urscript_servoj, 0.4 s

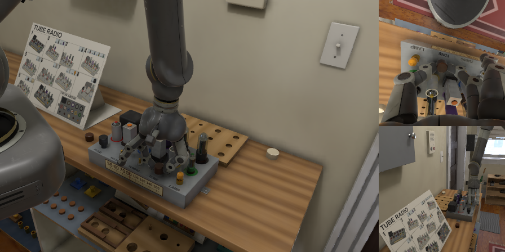R joints -5 39 4 129 0 15 -122, 440 73 80, -3 5 -100, -53 84 6, 20, tips 0 -23 175, 30 96 176, 0 21 178, -30 102 174. Torso joints 885. Base. Camera 53 -463 610, 57 63 -52, 77 -63 7
servoj([-0.0924, 0.6812, 0.0620, 2.2550, 0.0035, 0.2677, -2.1284])
rq_move(221)
set_thumb([0.000, -0.023, 0.175])
set_index([0.030, 0.096, 0.176])
set_middle([0.000, 0.021, 0.178])
set_ring([-0.030, 0.102, 0.174])
set_torso([0.885])
set_base([0.000, 0.000, 0.0000])

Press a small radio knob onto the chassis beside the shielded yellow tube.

servoj([-0.0899, 0.6980, 0.0624, 2.2505, 0.0043, 0.2540, -2.1255])
rq_move(247)
set_thumb([0.000, -0.002, 0.166])
set_index([0.030, 0.097, 0.176])
set_middle([0.000, -0.014, 0.161])
set_ring([-0.030, 0.107, 0.171])
set_base([0.000, 0.000, -0.0001])
